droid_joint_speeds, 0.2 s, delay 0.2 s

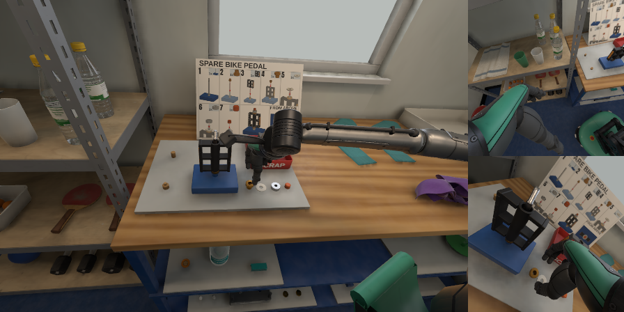R joints 109 82 -107 133 51 -75 80, 452 -294 916, -1 1 -100, 93 -38 -1, 47, tips 15 16 125, 23 78 125, 7 77 125, -10 40 66, -22 39 59. L joints 93 71 -34 96 103 -115 32, 401 346 1209, -31 -28 -91, -95 13 29, 96, tips 15 12 123, 21 -106 124, 4 -106 125, -13 -107 122, -28 -104 102. Torso joints 225. Base. Head -28 32. Camera 144 -42 1287, 67 -40 -63, -47 -88 7

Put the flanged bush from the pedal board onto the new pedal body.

[-0.01, 0.00, 0.00, 0.00, 0.00, 0.02, -0.02, 0.51, 0.000, 0.000, 0.000, 0.000, 0.000, 0.000, 0.000, 0.000, 0.000, 0.000, 0.000, 0.000, 0.000, 0.000, 0.000, 0.00, 0.00, 0.00, 0.00, 0.00, 0.00, 0.00, 0.00, 0.000, 0.000, 0.000, 0.000, 0.000, 0.000, 0.000, 0.000, 0.000, 0.000, 0.000, 0.000, 0.000, 0.000, 0.000, 0.000, 0.000, 0.000, 0.00, 0.00, 0.00]
